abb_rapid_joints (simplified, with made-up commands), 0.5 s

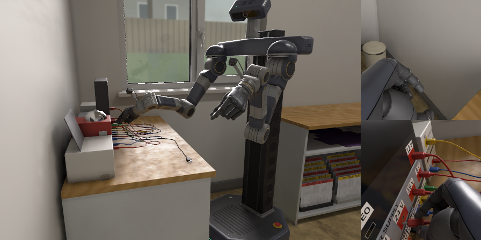R joints 14 41 -32 67 -37 -91 138, 645 -344 859, 70 -28 -66, -37 -93 0, 0, tips 4 36 123, 16 55 125, 6 45 63, -10 43 55, -22 42 51. L joints -1 27 20 122 5 -91 47, 526 266 995, 56 -47 -68, -65 -76 -1, 18, tips 15 -24 124, 15 -71 125, 6 -43 74, -10 -40 66, -21 -39 60. Torso joints 522. Base. Camera 1094 873 1175, -56 -80 -23, -82 58 0
T_ROB_R: MoveAbsJ [14.1,40.8,-32.4,67.1,-36.6,-90.5,138.1], v10, fine, tool0;
T_ROB_R: g_MoveTo 0.0;
T_ROB_R: Set_thumb [4.1,35.6,123.4];
T_ROB_R: Set_index [16.3,55.2,125.1];
T_ROB_R: Set_middle [6.5,45.0,62.7];
T_ROB_R: Set_ring [-10.4,43.5,55.5];
T_ROB_R: Set_little [-21.8,41.7,50.8];
T_ROB_L: MoveAbsJ [-0.9,27.0,19.9,121.7,4.5,-91.4,46.8], v10, fine, tool0;
T_ROB_L: g_MoveTo 18.4;
T_ROB_L: Set_thumb [15.1,-23.6,124.0];
T_ROB_L: Set_index [14.9,-70.6,125.2];
T_ROB_L: Set_middle [6.4,-43.4,74.2];
T_ROB_L: Set_ring [-9.6,-40.1,65.9];
T_ROB_L: Set_little [-21.0,-39.4,59.8];
Set_torso [521.6];
Set_base [0.0,0.0,0.0];

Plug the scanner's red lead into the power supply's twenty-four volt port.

T_ROB_R: MoveAbsJ [14.5,38.9,-32.7,70.2,-37.4,-91.7,137.5], v30, fine, tool0;
T_ROB_R: g_MoveTo 0.6;
T_ROB_R: Set_thumb [12.1,44.6,121.4];
T_ROB_R: Set_index [17.3,48.2,123.1];
T_ROB_R: Set_middle [6.5,45.0,64.8];
T_ROB_R: Set_ring [-10.4,42.4,56.5];
T_ROB_R: Set_little [-21.2,41.0,51.0];
T_ROB_L: g_MoveTo 18.6;
T_ROB_L: Set_thumb [15.0,-23.6,124.0];
T_ROB_L: Set_index [14.8,-70.9,124.9];
T_ROB_L: Set_middle [6.4,-43.5,74.5];
T_ROB_L: Set_ring [-9.7,-40.4,65.2];
T_ROB_L: Set_little [-20.8,-39.4,60.0];
